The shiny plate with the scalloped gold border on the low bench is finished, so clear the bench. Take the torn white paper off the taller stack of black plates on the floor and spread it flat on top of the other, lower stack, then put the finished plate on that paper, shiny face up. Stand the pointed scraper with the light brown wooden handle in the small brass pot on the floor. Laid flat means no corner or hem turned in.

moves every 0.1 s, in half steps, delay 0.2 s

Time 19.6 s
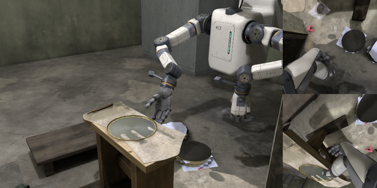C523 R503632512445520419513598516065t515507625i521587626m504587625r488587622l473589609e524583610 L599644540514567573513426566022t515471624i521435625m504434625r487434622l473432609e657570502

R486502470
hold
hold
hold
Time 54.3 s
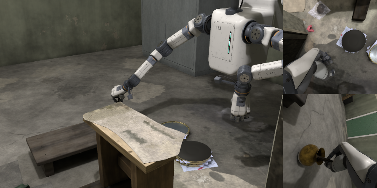C523 R460686670500585553400499503002t517533625i516557626m507544566r490542559l479541553e531600666 L599644540514567573513426566022t515471624i521435625m504434625r487434622l473432609e657570502

hold
hold
hold
hold
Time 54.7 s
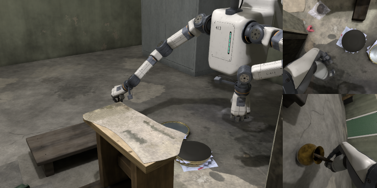C523 R460686670500585553400499503002t517533625i516557626m507544566r490542559l479541553e531600666 L599644540514567573513426566022t515471624i521435625m504434625r487434622l473432609e657570502

Rt500503499i500497499
Rt500501500i500499500
Rt500498500i500502500
Rt500496500i500504500
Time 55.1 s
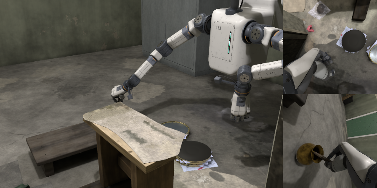C523 R460686670500585553400499503002t517533625i516558626m507544566r490542559l479541553e531600666 L599644540515567573513426566022t515471624i521435625m504434625r487434622l473432609e657570502

Rt500491499i499510499m500500502r500500501l500499501
Rt499492499i499511499r500498503l500499503
Rt498496500i499507500m500501504r500499505l500499504
Rr500499505l500499504
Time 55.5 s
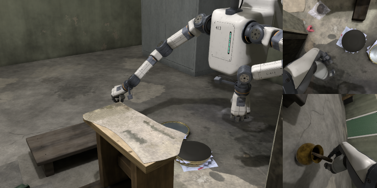C523 R460686670500585553400499503012t517527625i515564626m507544568r490542560l479540554e531600666 L599644540514567573513426566022t515471624i521435625m504434625r487434622l473432609e657570502

Rt499501500m500500502r500500502
Rm499500502r500500502
R501490498l501500501
R504468493m500500502
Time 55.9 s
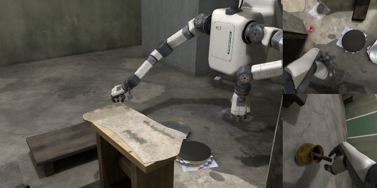C523 R460686670500585553400499503016t515525625i515569626m507544571r490540564l478539558e531600666 L599644540515567573513426566022t515471624i521435625m504434625r487434622l473432609e657570502

R508450488m500500502
R514442489
R521436490m500500501
R527434491m500499501
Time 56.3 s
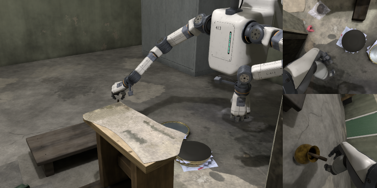C523 R461678668500585553400498503016t515525624i515569626m506544573r490540566l479539559e531596671 L599644540515567573513426565022t515471624i521435625m504434625r487434622l473432609e657570502

R536430491
R545428492
R555424494
R561424495
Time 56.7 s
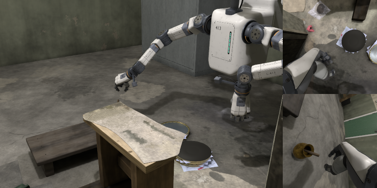C523 R467663666500585553400498503016t515525624i515569626m506543574r490540566l479539559e532587681 L599644540515567573513426565022t515471624i521435625m504434625r487434622l473432609e657570502

R552438495
R528470499
R509494500
hold
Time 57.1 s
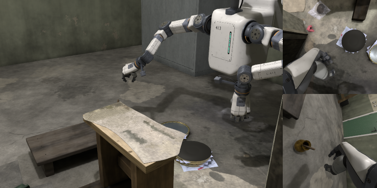C523 R479649665500585553400498503015t515525624i515569626m506543574r490540566l479539559e536576690 L599644540514567573513426565022t515471624i521435625m504434625r487434622l473432609e657570502

hold
R498500499
hold
hold
hold
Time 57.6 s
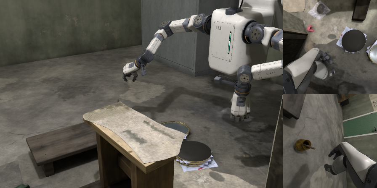C523 R479649665501585553400499503015t515525624i515569626m506543574r490540566l479539559e536576691 L599644540515567573513426566022t515471624i521435625m504434625r487434622l473432609e657570502

hold
hold
hold
hold
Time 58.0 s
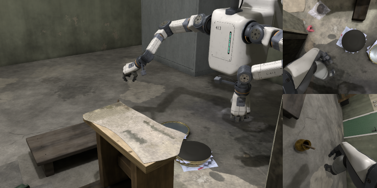C523 R479649665501585553400499503015t515525624i515569626m506543574r490540566l479539559e536576691 L599644540515567573513426566022t515471624i521435625m504434625r487434622l473432609e657570502

hold
hold
hold
hold
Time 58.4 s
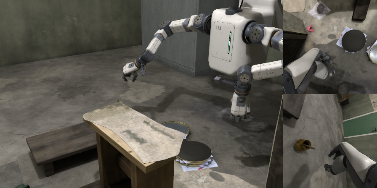C523 R479649665501585553400499503015t515525624i515569626m506543574r490540566l479539559e536576691 L599644540515567573513426566022t515471624i521435625m504434625r487434622l473432609e657570502

done
